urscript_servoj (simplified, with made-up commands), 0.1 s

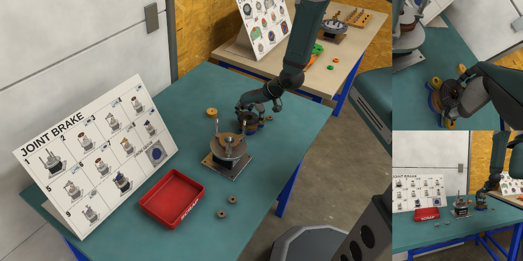R joints -50 62 117 -36 -8, 362 372 63, 8 -4 -100, 55 83 1, 44, tips 15 6 124, 16 87 125, 6 44 67. Torso joints 811. Base. Camera -464 643 790, 73 -7 -69, -10 -100 0
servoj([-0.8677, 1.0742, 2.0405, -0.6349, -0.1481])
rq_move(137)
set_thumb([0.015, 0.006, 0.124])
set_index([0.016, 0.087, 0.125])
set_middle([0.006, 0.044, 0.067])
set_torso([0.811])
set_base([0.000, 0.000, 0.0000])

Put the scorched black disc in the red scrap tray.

servoj([-0.8674, 1.0599, 2.0493, -0.6295, -0.1483])
rq_move(176)
set_thumb([0.016, 0.026, 0.123])
set_index([0.017, 0.067, 0.124])
set_middle([0.006, 0.044, 0.064])
